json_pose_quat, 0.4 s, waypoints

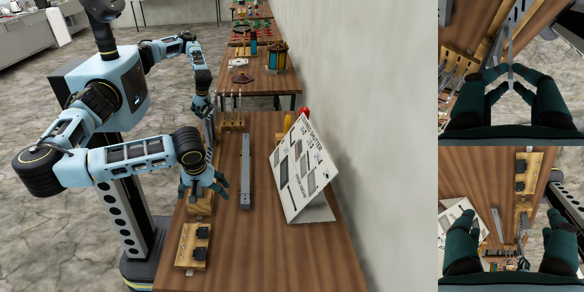R 397 -363 341, 0 31 -95, -100 1 0, 112, tips 19 -66 131, 19 66 131, -19 66 131, -19 -66 131. L 298 241 254, -16 24 -96, -79 -61 -2, 2, tips 19 8 131, 19 -10 131, -19 -9 131, -19 10 131. Base. Camera 528 -900 892, -11 80 -59, 99 8 -8
{"right": {"position": [0.397, -0.363, 0.341], "rotation": [0.113, -0.694, 0.703, 0.111], "gripper": 0.112, "thumb": [0.019, -0.066, 0.131], "index": [0.019, 0.066, 0.131], "middle": [-0.019, 0.066, 0.131], "ring": [-0.019, -0.066, 0.131]}, "left": {"position": [0.298, 0.241, 0.254], "rotation": [0.074, -0.888, 0.436, 0.129], "gripper": 0.002, "thumb": [0.019, 0.008, 0.131], "index": [0.019, -0.010, 0.131], "middle": [-0.019, -0.009, 0.131], "ring": [-0.019, 0.010, 0.131]}, "base": [0.000, 0.000, 0.000]}

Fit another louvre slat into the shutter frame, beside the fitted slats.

{"right": {"position": [0.398, -0.364, 0.340], "rotation": [0.112, -0.694, 0.703, 0.111]}, "left": {"position": [0.302, 0.242, 0.247], "rotation": [0.075, -0.888, 0.435, 0.130], "gripper": 0.000, "thumb": [0.018, -0.003, 0.125], "index": [0.019, 0.007, 0.122], "middle": [-0.019, 0.012, 0.121], "ring": [-0.019, -0.010, 0.121]}}
